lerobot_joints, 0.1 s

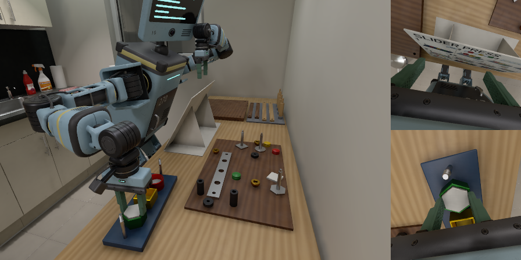R joints 122 107 -101 99 -93 87 -102, 285 -651 66, 0 0 -100, -100 -8 0, 45. L joints 133 24 -67 123 123 -105 106, 289 76 312, 0 0 -100, 0 -100 0, 110. Torso joints 434. Base. Camera 583 -1018 478, -28 88 -39, 96 29 -3
{"right_j1.pos": 121.5, "right_j2.pos": 107.3, "right_j3.pos": -101.3, "right_j4.pos": 99.1, "right_j5.pos": -93.2, "right_j6.pos": 86.7, "right_j7.pos": -102.5, "right_grip.pos": 41, "left_j1.pos": 133.4, "left_j2.pos": 24.4, "left_j3.pos": -66.7, "left_j4.pos": 122.6, "left_j5.pos": 123.0, "left_j6.pos": -104.8, "left_j7.pos": 106.4, "left_grip.pos": 100, "t1.pos": 433.9, "forward.pos": 0.0, "left.pos": 0.0, "turn_left.pos": 0.0}

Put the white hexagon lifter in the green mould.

{"right_j1.pos": 121.5, "right_j2.pos": 107.3, "right_j3.pos": -101.4, "right_j4.pos": 99.1, "right_j5.pos": -93.2, "right_j6.pos": 86.6, "right_j7.pos": -102.5, "right_grip.pos": 55, "left_j1.pos": 133.4, "left_j2.pos": 24.3, "left_j3.pos": -66.7, "left_j4.pos": 122.5, "left_j5.pos": 123.0, "left_j6.pos": -104.8, "left_j7.pos": 106.4, "left_grip.pos": 100, "t1.pos": 433.9, "forward.pos": 0.0, "left.pos": 0.0, "turn_left.pos": 0.0}
